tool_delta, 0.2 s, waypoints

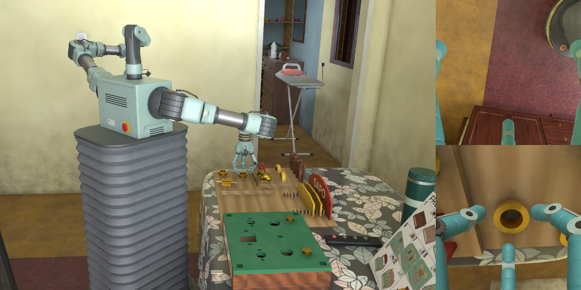R 135 689 1768, 0 100 0, -87 0 49, 58, tips 0 -37 146, 33 18 147, -32 19 147. L -466 400 2141, 0 100 0, 73 0 -68, 142, tips 0 82 147, 71 -41 147, -71 -41 147. Base. Camera 737, 0 30 95, 100 -1 0

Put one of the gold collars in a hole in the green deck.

R502502508500500499501t500500500i500500500m501500500 L500500500500500500500 B500500500
